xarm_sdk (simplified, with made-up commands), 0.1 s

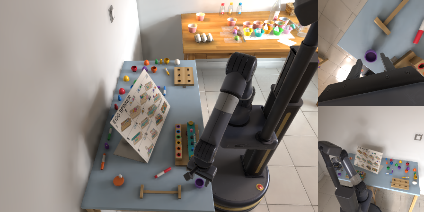R 298 418 57, 0 0 -100, 87 -49 0, 56. Base. Camera 407 874 957, 8 -71 -70, -100 -6 -5
arm.set_servo_cartesian([297.5, 417.9, 57.2, 179.9, 0.0, 60.6])
arm.set_gripper_position(430)
base.move(0.0, 0.0, 0.0)

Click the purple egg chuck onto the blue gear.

arm.set_servo_cartesian([297.5, 417.8, 37.5, 180.3, 0.1, 60.6])
base.move(0.1, -0.1, 0.0)
